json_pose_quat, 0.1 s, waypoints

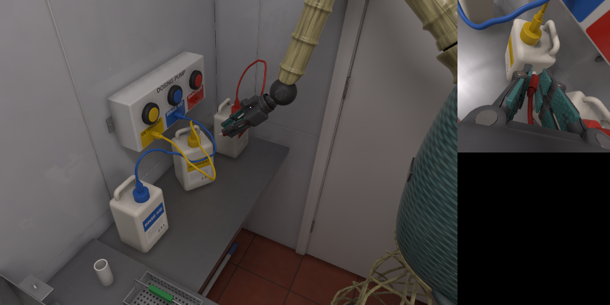R 748 -177 231, 69 28 -67, 55 -81 23, 17. Camera 292 674 898, 37 -69 -63, -88 -48 0
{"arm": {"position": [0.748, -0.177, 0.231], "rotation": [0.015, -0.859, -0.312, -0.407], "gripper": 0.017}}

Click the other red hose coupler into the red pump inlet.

{"arm": {"position": [0.808, -0.202, 0.288], "rotation": [-0.012, -0.862, -0.133, -0.489], "gripper": 0.000}}
